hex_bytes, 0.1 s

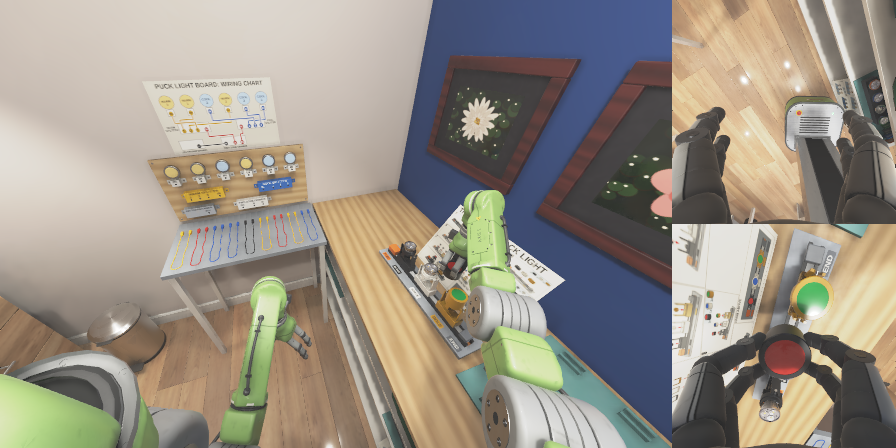R 397 583 505, 1 100 0, -79 1 -62, 39, tips 19 -26 146, 18 29 146, -18 28 146, -18 -26 146. L -162 715 317, 0 100 1, 98 1 -22, 126, tips 18 74 147, 18 -74 147, -18 -74 147, -18 74 147. Base. Camera 795, 0 62 79, 100 0 0

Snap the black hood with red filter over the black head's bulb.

7FF8067FC800800800CFB8008008008008008008008008008008008007FC7FC7FF8008008000008008008008008008008008008008008008008B68977FD
